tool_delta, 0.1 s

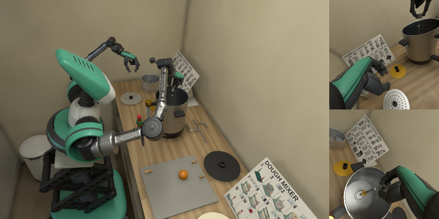R 89 701 1046, 0 100 0, 65 0 76, 14, tips 15 31 124, 24 60 125, 6 61 125, -10 43 56, -22 41 51. L -171 750 1302, 15 96 -21, -98 12 -17, 25, tips 15 -27 124, 23 -66 126, 6 -67 125, -10 -40 66, -21 -39 60. Base. Camera 1034, 4 64 77, 100 -6 0

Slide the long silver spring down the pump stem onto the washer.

R503506520499500499486t501509498i499496499m500495498r500500500l501499501 L501500500t500500500i500500500m500499500r500500500l500500500 B500500500
